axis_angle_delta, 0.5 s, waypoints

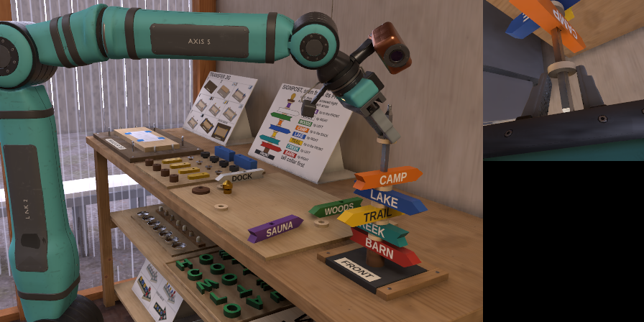R 545 -435 1102, 58 -34 -74, 50 87 0, 35. Camera -241 -982 1288, 61 75 -26, 78 -62 1

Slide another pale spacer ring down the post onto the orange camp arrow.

position: -0.1 0.1 -5.7; rotation: -0.10 0.99 -0.09 0.1; gripper: 2.5
